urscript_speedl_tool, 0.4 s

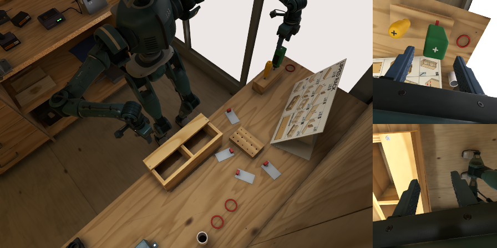R -258 938 465, -1 100 -1, -78 0 62, 50. L 402 883 923, 0 100 0, 71 0 71, 64. Base. Camera 1147, -7 87 49, 100 8 0

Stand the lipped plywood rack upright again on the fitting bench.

speedl(in_tool([-0.074, -0.123, 0.053, 0.01, 0.00, -1.15]), a=5) # right
rq_move(138) # right
speedl(in_tool([0.000, 0.000, 0.000, 0.00, 0.00, 0.00]), a=5) # left
rq_move(107) # left
set_base([0.000, 0.000, 0.000])
